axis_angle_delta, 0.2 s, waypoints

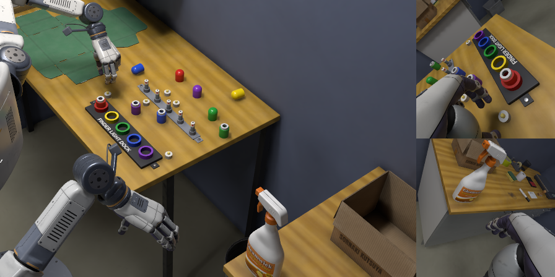R 565 -267 307, 0 0 -100, 100 0 0, 96, tips 15 -12 123, 21 106 124, 4 106 125, -13 107 122, -28 104 102. L 244 563 83, -1 -1 -100, -68 73 0, 44, tips 15 -18 124, 24 -77 126, 6 -76 126, -10 -40 66, -21 -39 59. Base. Camera 747 -1085 1393, -5 73 -69, 99 12 5

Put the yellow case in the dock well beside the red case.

right position: 0.0 0.0 0.0
left position: -0.5 5.4 -1.0; rotation: 0.02 -0.05 -1.00 9.0; thumb: 0.0 0.0 0.0; index: 0.0 0.0 0.0; middle: 0.0 0.0 0.0; ring: 0.0 0.0 -0.1; little: 0.0 0.0 0.0
base: 0.0 0.0 0.0
